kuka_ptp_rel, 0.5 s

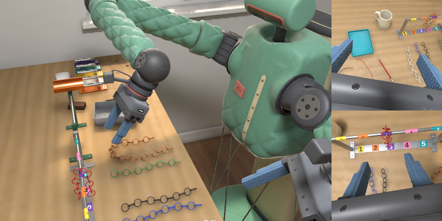R joints 115 20 -93 114 -102 88 94, 686 109 262, 57 0 -82, 0 -100 0, 58. L joints 30 75 20 116 -80 89 0, 592 555 402, 67 -41 -62, -53 -85 -1, 110. Torso joints 539. Camera 852 786 817, -35 -74 -58, -90 43 0

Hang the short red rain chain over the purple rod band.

END
